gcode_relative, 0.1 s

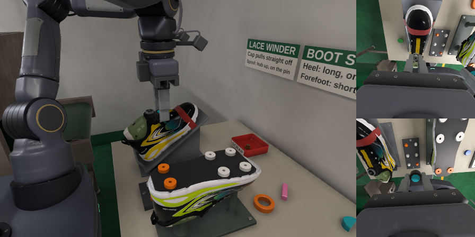R 356 44 1059, 0 0 -100, 0 -100 0, 31. L 388 210 1057, 1 0 -100, -1 -100 0, 12. Base. Camera 253 -379 1247, 29 86 -43, 95 -32 -2

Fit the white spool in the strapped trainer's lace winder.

T1 G91 G1 X0.0 Y0.0 Z0.0 A0.0 B0.0 C0.0 S0.0
T2 G91 G1 X-10.5 Y-2.4 Z-0.6 A0.0 B0.0 C0.0 S8.6
